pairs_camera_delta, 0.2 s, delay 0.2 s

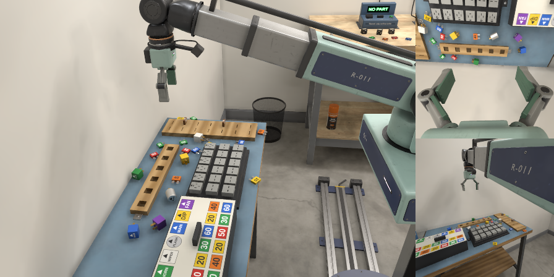R -108 -126 971, 6 84 55, -11 55 -83, 96. Base. Camera 1588, -6 -84 -54

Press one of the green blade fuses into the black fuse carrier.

position x=+0 y=+0 z=+0 | base forward=-12 left=-126 turn_left=+2.7
